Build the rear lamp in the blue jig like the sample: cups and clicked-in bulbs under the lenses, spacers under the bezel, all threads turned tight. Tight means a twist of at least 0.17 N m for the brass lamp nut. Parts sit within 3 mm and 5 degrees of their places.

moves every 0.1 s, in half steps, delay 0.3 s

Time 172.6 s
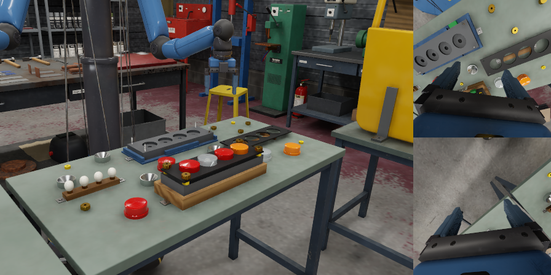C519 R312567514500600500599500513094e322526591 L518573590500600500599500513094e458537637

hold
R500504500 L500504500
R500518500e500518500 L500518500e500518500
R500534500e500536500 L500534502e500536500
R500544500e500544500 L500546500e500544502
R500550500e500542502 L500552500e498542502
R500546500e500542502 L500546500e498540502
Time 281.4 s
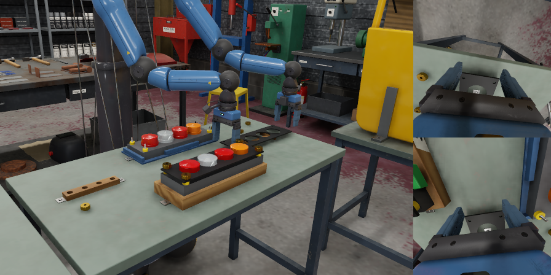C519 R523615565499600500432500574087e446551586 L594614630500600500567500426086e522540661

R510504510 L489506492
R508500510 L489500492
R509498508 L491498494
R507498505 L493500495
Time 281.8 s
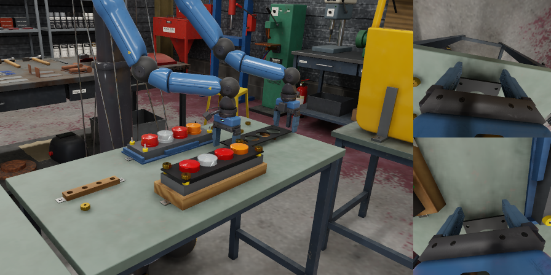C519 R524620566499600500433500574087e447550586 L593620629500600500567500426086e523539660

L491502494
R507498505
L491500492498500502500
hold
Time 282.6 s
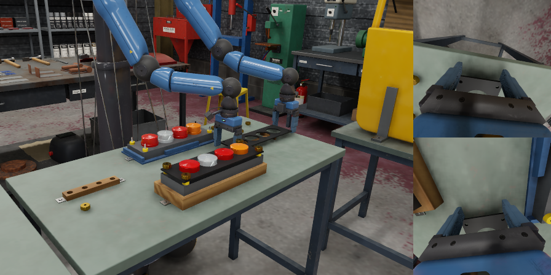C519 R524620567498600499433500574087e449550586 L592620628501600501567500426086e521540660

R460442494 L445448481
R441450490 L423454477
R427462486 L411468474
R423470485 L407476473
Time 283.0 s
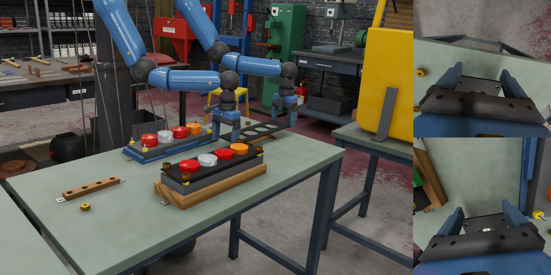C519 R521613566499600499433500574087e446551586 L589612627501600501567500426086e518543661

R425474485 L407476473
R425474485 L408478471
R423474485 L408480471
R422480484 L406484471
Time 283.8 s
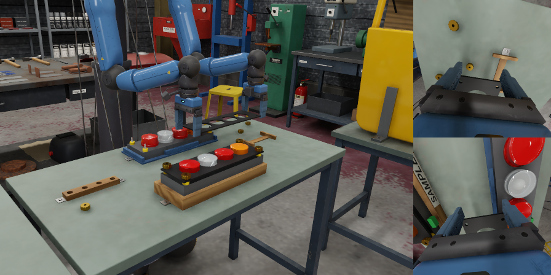C519 R486601557499600499432500574087e418560591 L553601618502600501568500426086e492556666

R422494484 L406498471
R422494484 L404498471
R419496486 L404498471
R421498486 L406498471
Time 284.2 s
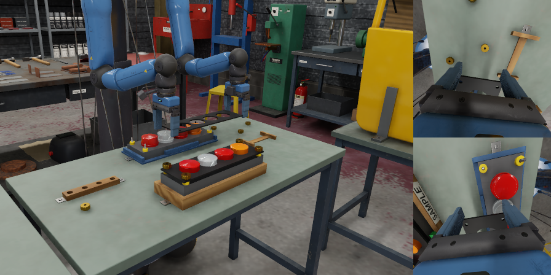C519 R467600552499600499432500574087e405561597 L534600614502600501568500427086e482559670

R425498485502500498500 L410498472
R443498491 L427498477495500503500
R464500497 L449500482
R485500501 L470500486
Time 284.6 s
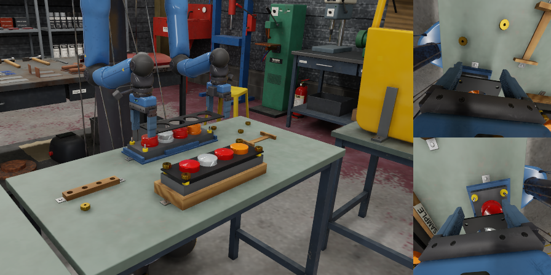C519 R448599547499600499432500573087e398560605 L515600609502600502568500427086e475560674

R499500506
hold
hold
hold
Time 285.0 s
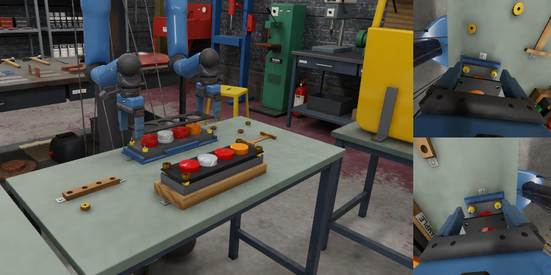C519 R440599545499600499432501573087e397559610 L507600607502600501568500427086e472560676

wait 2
R505514507 L492504490
R502530509 L492514488
R502532509 L492522490
R504528509 L494524491
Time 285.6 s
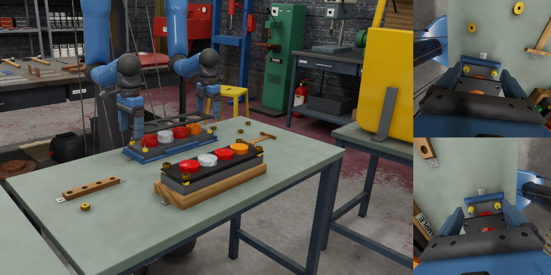C519 R440599545499600499432500573087e397559610 L507600607501600501568500427086e472560676

R506524509 L494522491
R506520509 L494516491
R507516507 L494512491
R504512509 L493510493
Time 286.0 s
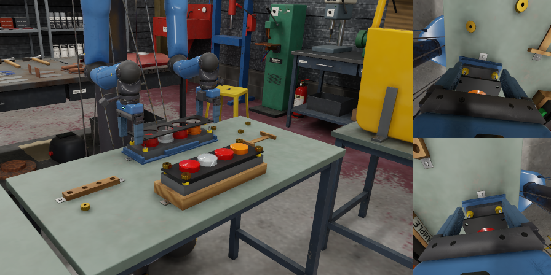C519 R440605545499600499432500574087e396559611 L507605607501600501568500427086e472560677

R505516507 L492512490
R505518507 L492512490
hold
L494502491
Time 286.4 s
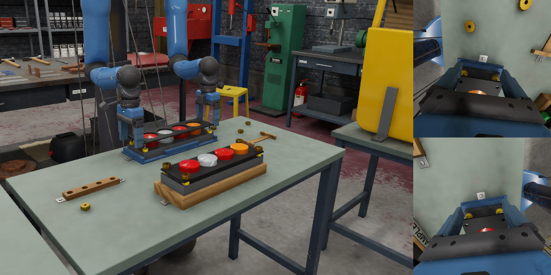C519 R440608545499600499432500574087e396558612 L507608607501600501568500427086e472560677

R506500509
R506500509502500498500
hold
hold
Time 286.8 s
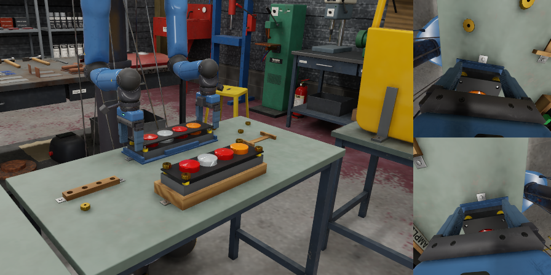C519 R440611545499600499432500574087e396559612 L507610607502600501568500427086e472560678

hold
R507504507 L494502491
R506510509 L494508491
R504512509 L493510493
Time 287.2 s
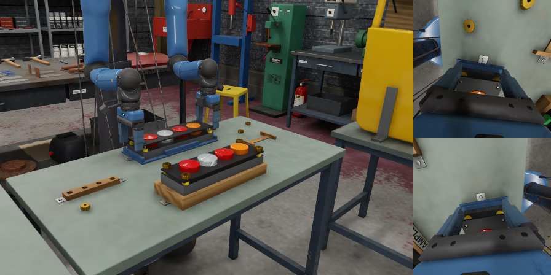C519 R440611545499600499432500574087e396559612 L507610607502600501568500427086e472560678

R504510509 L491508492
R504506509 L491504492
R507502507
L494498491
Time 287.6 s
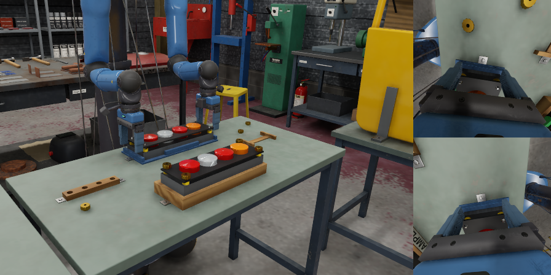C519 R440612545499600499432500574087e395559612 L507612607502600501568500426086e472560678

R507500507
R505500507 L495498493
R496500501 L502496500
R489496494 L511494508
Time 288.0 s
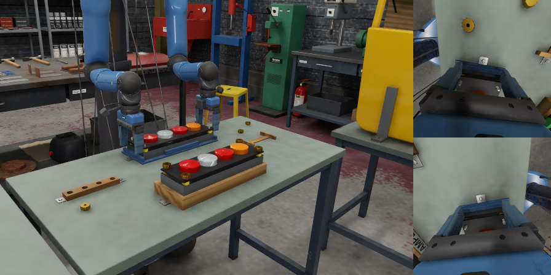C519 R440613545499600499432500574087e395559612 L507613607502600501568500427086e472560678

R489482492 L511482508
R496468491 L507470507500498500500
R494460466500504500500 L519464516500486500500
R489460435500508500460 L537466532500472500460
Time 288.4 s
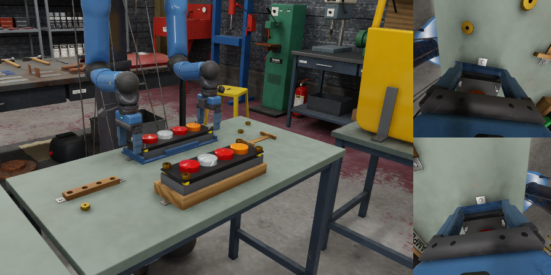C519 R438613544500600500432500574087e396559612 L508612608501600500568499427086e471560679

R485478411500508500460 L549480540500468500460
R485496399500508500460 L554496545500468500460
R485502393500508502500 L556504548502468500500
R483504393500508502462 L556506548502466500461
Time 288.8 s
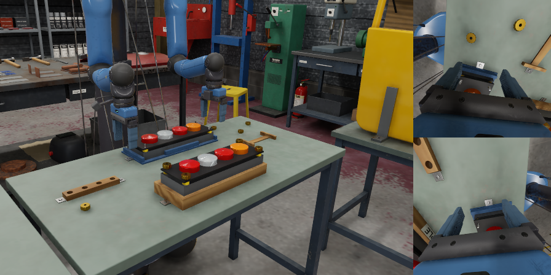C519 R436605534500600500435500576087e401560607 L514604613501600499578499437086e472560679

R482506395500508500500 L556506548500466500500
R482508395498508500500 L556508548500468498500
R484510395498508502500 L554510547500468498500
R484510395498508502500 L554510547500468500500
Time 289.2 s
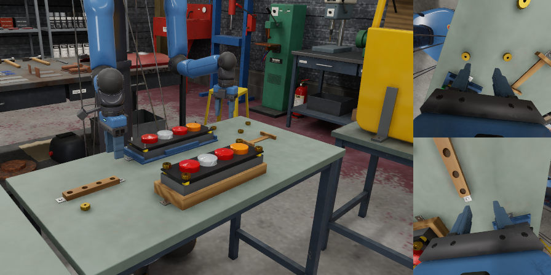C519 R433605510500600501440499580047e409560588 L526605623500600500591500459046e472560680

R484512395498510500500 L556510546500468500500
R484514395498510500500 L556512546500468498500
R486514397498508500500 L554514547502468498500
R486512405500508500500 L552514545502466500500
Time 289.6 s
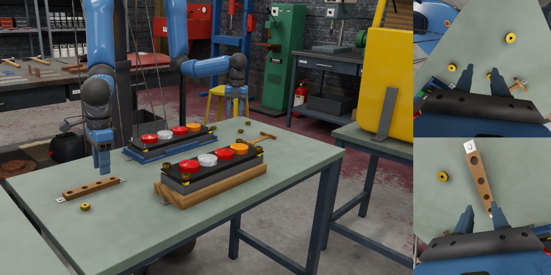C519 R429608487500600500445500584040e413556567 L539607634500600499598500483040e474560680

R489510431500508502500 L542512537500466500500
R494508456498508502500 L529508526500470498500
R498504481 L515504515500482498500
R499500496
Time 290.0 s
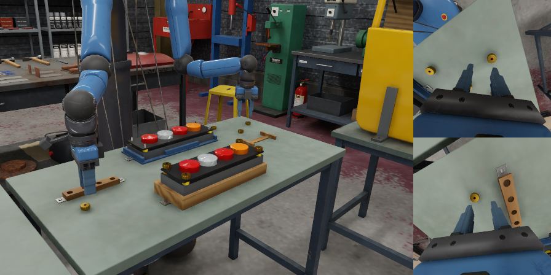C519 R425611465500600501451499587040e414545545 L551611644500600500600500509040e479560679

hold
hold
hold
R502520502 L504506503
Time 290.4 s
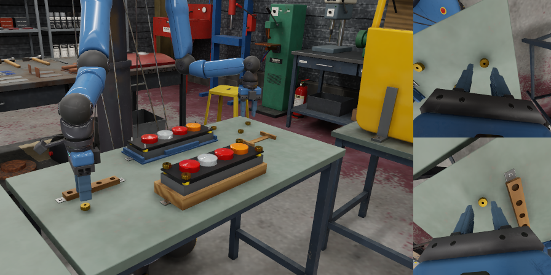C519 R425612461499600500454500589040e414540539 L554611647501600500598500520040e480560679

R500538502 L507514507
R500538502 L507524507
R500532500 L503534505
R500524500 L500534502
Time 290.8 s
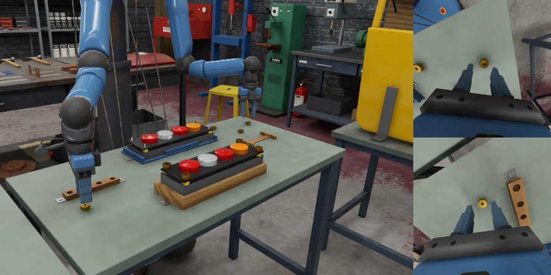C519 R425615462499600500453500588040e414540539 L554612647501600500598499520040e480560679

R500512500500500500477 L500528500
R500504500 L500518500
R500502500 L500510500500500500477
hold
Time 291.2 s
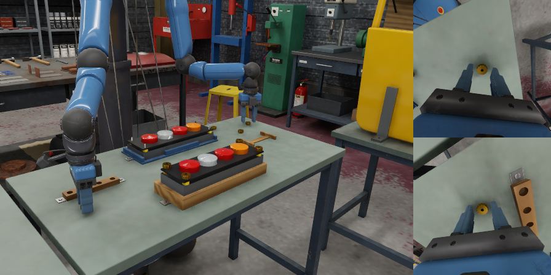C519 R425621462499600500453499588040e415539537 L555620648500600500598500520040e481560679

L500502500
hold
hold
R500498500500500500493
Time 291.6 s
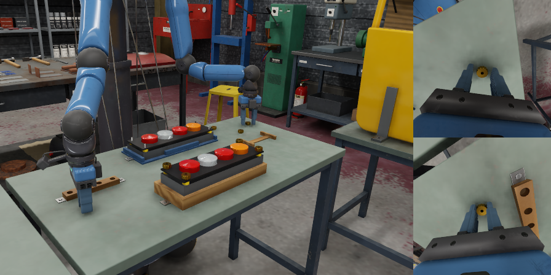C519 R425622462499600500453500588023e415538537 L555622648500600500598500520039e481560679

hold
hold
R498500500500500500504 L500498500500500500490
hold
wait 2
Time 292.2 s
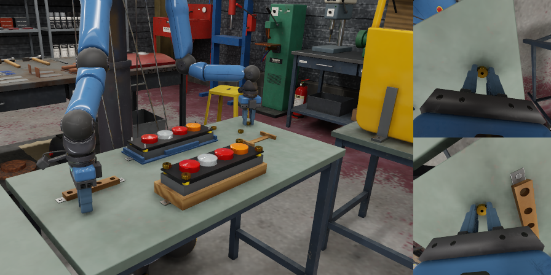C519 R425622462499600500453499588022e415538537 L555622648500600500598500520024e481560679

R502482502 L498484500
R503466507500498500500 L495466497500498500500
R506456520500490500500 L483448482500484500500
R509452535500480500500 L468440465500470500500
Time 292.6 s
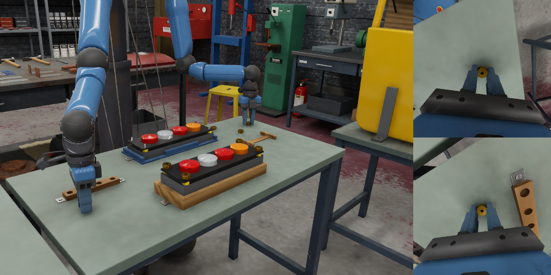C519 R425621462499600500453499589022e415538537 L555621648500600500598500520024e481560679

R515458550500476500500 L453450448500466502500
R519470559500476500500 L445466438500466502500
R522480562502474500500 L444474432500464500500
R522484564502474500500 L442476431498464500500
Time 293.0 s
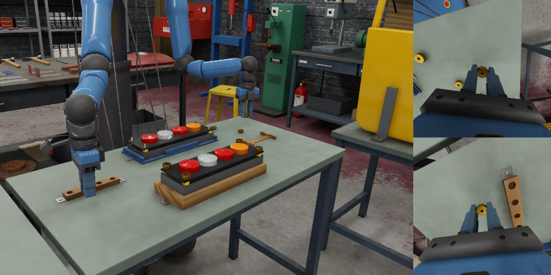C519 R426611467499600499445500583022e414544544 L550610642501600500594499534024e479560679

R522486565502476498500 L440478431498464502500
R522486565502476498500 L442480431500464502500
R522486564500476500500 L442480431500464502500
R522486564500476500500 L440482431498464502500
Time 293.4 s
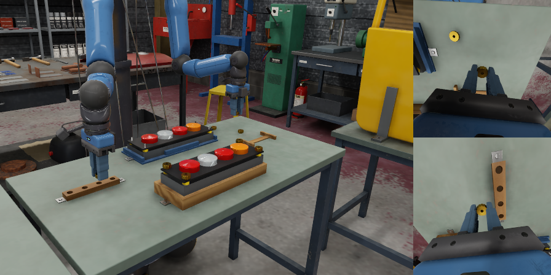C519 R431607481499600500430500571022e415552558 L537604627501600500581499559024e476560678

R522488565502474500500 L441484429498464502500
R520488565502474500500 L441484429500464500500
R522488564500476500500 L441486429500464500500
R522488564500476500500 L444488434498464502500
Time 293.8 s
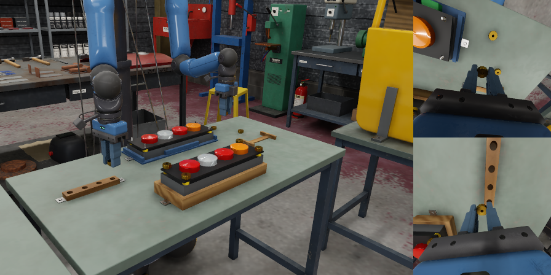C519 R436604495499600499417500556022e414556570 L524600612501600500562500579024e476560675

R522490565502476500500 L457492449498464502500
R522490565502476498500 L472496468500458502500
R522490565500476498500 L487498483500434500500
R522490565500476500500 L497498495498410500500
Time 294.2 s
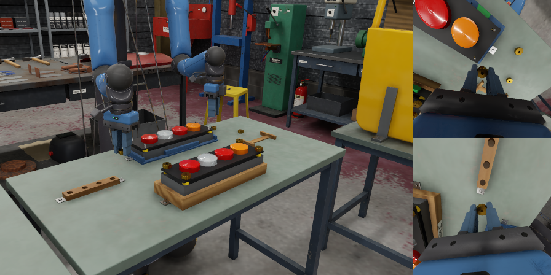C519 R441601510499600499408499539022e412559581 L511597597501600500537500593024e477559668

R522492565502476500500 L502498500498400500500
R522492565502474500500 L502500502500396500500
R522492564500474500500 L500500502500396500500
R520492561500476498500 L500500500498396500500
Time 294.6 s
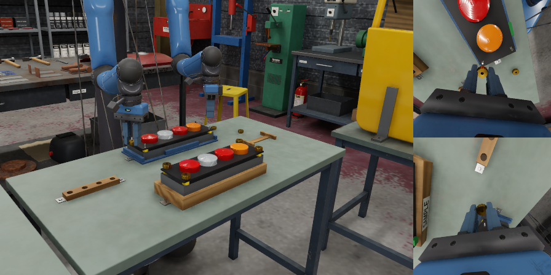C519 R446599524499600499402499521022e409560591 L509597594501600500482500598024e477558665

R516494552502476498500 L500500500498398500500
R513496539502478500500 L500498500500404500500
R506498520500486500500 L500498500500440500500
hold
